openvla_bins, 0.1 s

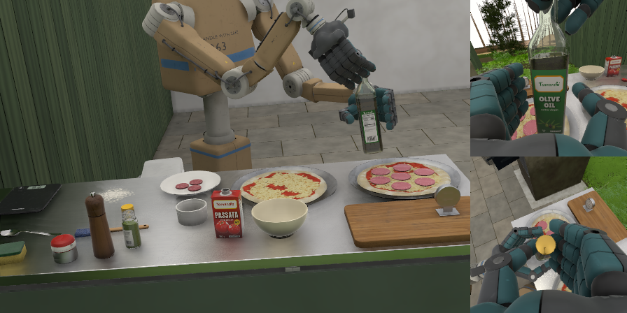R 375 -254 1782, 67 74 -4, -46 38 -80, 16, tips 0 -30 180, 43 12 184, 14 12 184, -14 12 184, -43 12 184. L 418 -129 1845, -14 34 -93, -97 16 20, 91, tips 0 60 180, 43 -56 183, 14 -56 183, -14 -56 183, -43 -56 183. Camera 741, -10 -94 -34

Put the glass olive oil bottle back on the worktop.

128 129 126 128 128 128 2 128 128 128 128 128 128 128 128 128 128 128 128 128 128 128 129 126 134 128 128 128 150 128 128 128 128 128 128 128 128 128 128 128 128 128 128 128
